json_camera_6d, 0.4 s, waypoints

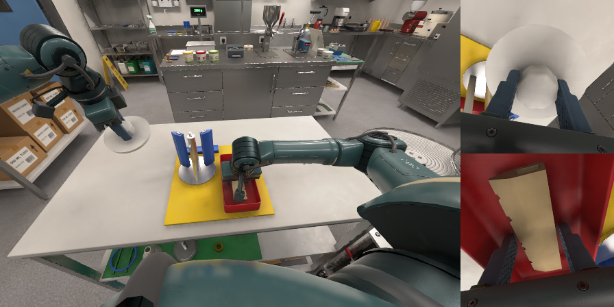R 26 93 574, -5 46 89, -99 7 -9, 50. L -289 -66 453, -3 47 88, -48 -78 40, 42. Base. Camera 1365, 0 -74 -68
{"right": {"position": [0.026, 0.093, 0.574], "rotation": [0.105, 0.887, -0.450, -0.993, 0.072, -0.090], "gripper": 0.050}, "left": {"position": [-0.289, -0.066, 0.453], "rotation": [-0.877, 0.410, -0.252, -0.480, -0.780, 0.402], "gripper": 0.042}, "base": [0.000, 0.000, 0.000]}

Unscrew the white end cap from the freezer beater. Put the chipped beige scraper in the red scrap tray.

{"right": {"position": [0.028, 0.067, 0.558], "rotation": [0.083, 0.891, -0.446, -0.996, 0.055, -0.076], "gripper": 0.054}, "left": {"position": [-0.289, -0.066, 0.453], "rotation": [-0.877, 0.410, -0.252, -0.480, -0.780, 0.401], "gripper": 0.033}, "base": [0.000, 0.000, 0.000]}
